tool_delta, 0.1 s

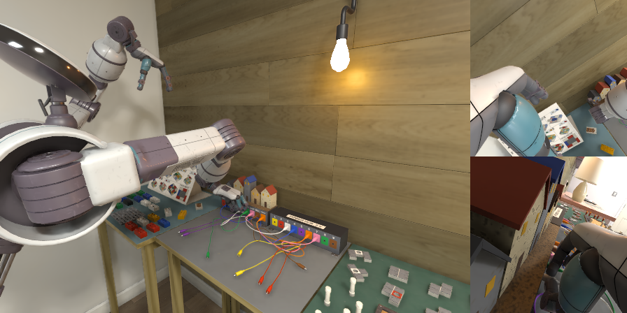R 18 537 1106, 36 93 2, 72 -27 -63, 0, tips 23 44 132, 28 70 136, 9 56 78. L -358 -77 1109, 0 100 0, -69 0 -73, 119, tips 21 14 152, 30 -130 154, 6 -130 154. Base. Camera 570, 0 22 98, 100 2 0

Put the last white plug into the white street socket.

R496500499501501501500t500499500i500501500m500500499 L500500500 B500500500
